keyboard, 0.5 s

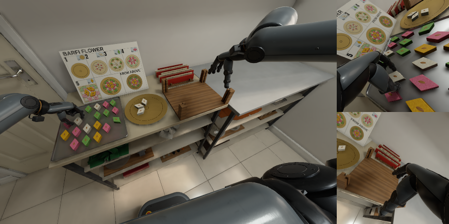R 222 266 442, 0 100 0, -25 0 97, 96, tips 17 -13 122, 29 106 123, 6 107 125, -18 107 121. L -488 468 370, -1 100 -1, -42 -1 -91, 21, tips 17 -19 123, 26 -71 125, 6 -44 75, -13 -40 66. Camera 495, 0 74 67, 100 0 0

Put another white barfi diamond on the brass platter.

L> r7 x20 thumb 0 -2 0 index 0 5 -1
